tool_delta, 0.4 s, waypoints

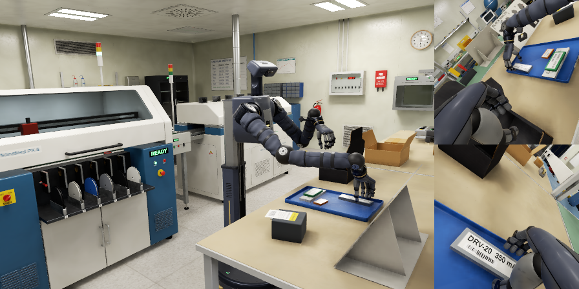R 653 545 1414, -1 100 -1, 74 1 67, 58, tips 15 11 125, 21 83 125, 4 84 125, -12 85 121, -26 83 111. L 606 379 1802, 4 99 -13, -28 13 95, 30, tips 15 -24 124, 21 -69 125, 4 -70 125, -12 -69 122, -28 -72 109. Base. Camera 1428, -1 19 98, 100 3 0

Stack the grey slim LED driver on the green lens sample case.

R500500516500500500501t500499500i501501500m500500500r500500500l499504499 L500500500500500500499t500500500i500500500r500500499l500500500 B500500500
